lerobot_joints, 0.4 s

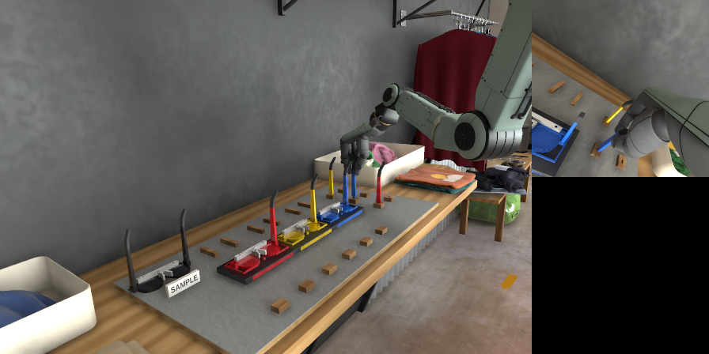R joints 16 17 89 20 -71 -31, 678 -82 122, 5 1 -100, 97 25 5, 0, tips 19 46 148, 22 69 150, 8 53 83, -13 48 74. Torso joints 774. Base. Camera -265 715 436, 86 -44 -26, -47 -88 -5
{"j1.pos": 15.9, "j2.pos": 16.5, "j3.pos": 89.2, "j4.pos": 20.1, "j5.pos": -70.7, "j6.pos": -31.2, "grip.pos": 0, "thumb_x.pos": 19.3, "thumb_y.pos": 45.7, "thumb_z.pos": 148.2, "index_x.pos": 21.6, "index_y.pos": 69.0, "index_z.pos": 149.8, "middle_x.pos": 7.8, "middle_y.pos": 53.0, "middle_z.pos": 83.5, "ring_x.pos": -13.3, "ring_y.pos": 48.4, "ring_z.pos": 73.9, "t1.pos": 773.6, "forward.pos": 0.0, "left.pos": 0.0, "turn_left.pos": 0.0}

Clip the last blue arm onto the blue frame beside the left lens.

{"j1.pos": 15.9, "j2.pos": 17.1, "j3.pos": 91.9, "j4.pos": 19.7, "j5.pos": -73.8, "j6.pos": -30.0, "grip.pos": 0, "thumb_x.pos": 21.6, "thumb_y.pos": 63.4, "thumb_z.pos": 141.8, "index_x.pos": 24.5, "index_y.pos": 51.8, "index_z.pos": 143.3, "middle_x.pos": 7.8, "middle_y.pos": 53.0, "middle_z.pos": 77.7, "ring_x.pos": -13.3, "ring_y.pos": 49.7, "ring_z.pos": 69.5, "t1.pos": 773.6, "forward.pos": 0.0, "left.pos": 0.0, "turn_left.pos": 0.0}
